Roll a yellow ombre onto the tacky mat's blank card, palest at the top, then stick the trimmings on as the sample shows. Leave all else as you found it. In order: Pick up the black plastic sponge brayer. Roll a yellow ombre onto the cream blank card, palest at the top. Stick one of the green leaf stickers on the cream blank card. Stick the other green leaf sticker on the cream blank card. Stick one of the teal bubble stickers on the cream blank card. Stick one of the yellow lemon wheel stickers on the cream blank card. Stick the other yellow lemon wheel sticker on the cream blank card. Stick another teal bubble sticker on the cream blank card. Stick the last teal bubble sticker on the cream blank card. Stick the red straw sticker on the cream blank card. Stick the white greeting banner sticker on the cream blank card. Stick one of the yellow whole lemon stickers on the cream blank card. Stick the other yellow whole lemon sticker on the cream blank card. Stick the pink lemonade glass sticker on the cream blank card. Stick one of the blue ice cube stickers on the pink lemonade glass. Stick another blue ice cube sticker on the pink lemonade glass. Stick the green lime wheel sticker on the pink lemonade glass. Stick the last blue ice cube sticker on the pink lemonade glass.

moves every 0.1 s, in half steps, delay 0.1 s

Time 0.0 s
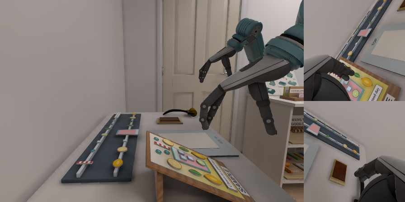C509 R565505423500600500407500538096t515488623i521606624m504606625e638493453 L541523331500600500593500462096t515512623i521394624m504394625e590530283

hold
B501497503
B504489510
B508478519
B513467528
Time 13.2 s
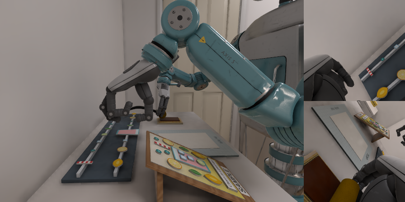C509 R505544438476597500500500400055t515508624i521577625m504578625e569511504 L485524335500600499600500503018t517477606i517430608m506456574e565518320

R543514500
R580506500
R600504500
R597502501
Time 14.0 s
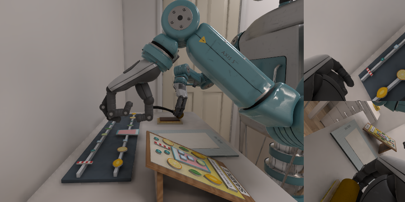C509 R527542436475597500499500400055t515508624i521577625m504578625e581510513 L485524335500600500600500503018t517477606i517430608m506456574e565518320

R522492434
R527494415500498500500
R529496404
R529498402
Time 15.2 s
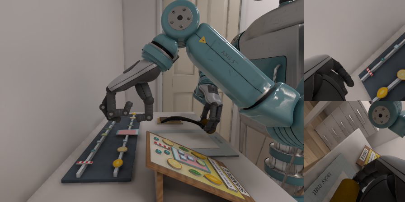C509 R545542380475597500502500400055t515508624i521577625m504578625e567527466 L485524335500600499600500503018t517477606i517430608m506456574e565518320

R521520436
R514520458
R507522480
R496522492
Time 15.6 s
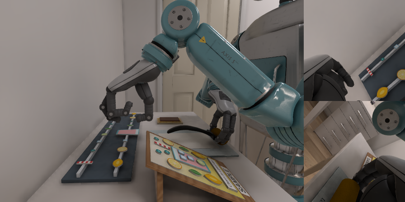C509 R548546370475597500503500400055t515508624i521577625m504578625e568528458 L485524335500600499600500503018t517477606i517430608m506456574e565518320

R463516500
R433504499
R423496499
R436492499
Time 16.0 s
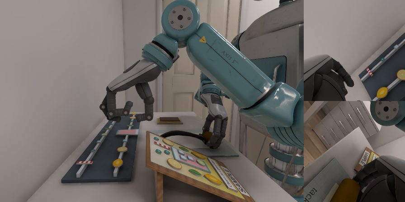C509 R537547369475597500503500400055t515508624i521577625m504578625e564525457 L485524335500600499600500503018t517477606i517430608m506456574e565518320

R486486502
R540484503
R573494503
R576504502
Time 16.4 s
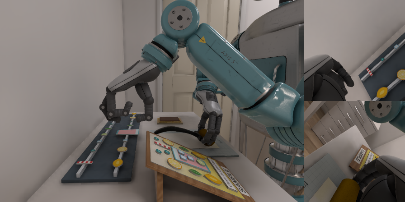C509 R542545370475597499503500400055t515508624i521577625m504578625e565526458 L485524335500600500600500503018t517477606i517430608m506456574e565518320

R550514500
R513516500
R466512499
R428504499t504536493i499477495
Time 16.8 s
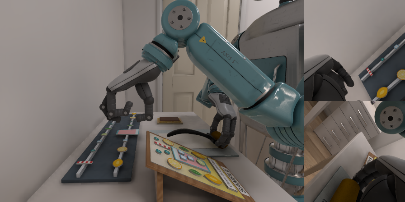C509 R545547370475597499503500400055t515508624i521577625m504578625e568527458 L485524335500600500600500503018t517477606i517430608m506456574e565518320

R408502499
R407502497
R414496498
R434492498
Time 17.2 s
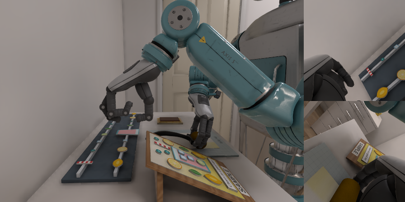C509 R527547369475597500503500400055t516508625i520577625m504578625e560522456 L485524335500600499600500503018t517477606i517430608m506456574e565518320

R498496499
R564502501
R590508503
R583506503t501535493
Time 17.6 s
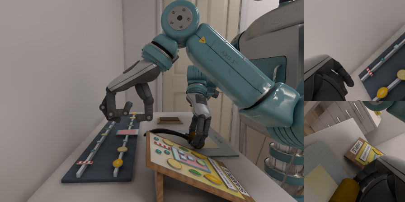C509 R535547369475597499503500400055t517508625i520577625m504578625e563524458 L485524335500600500600500503018t517477606i517430608m506456574e565518320

R575504504
R562504504
R506504502
R443504499
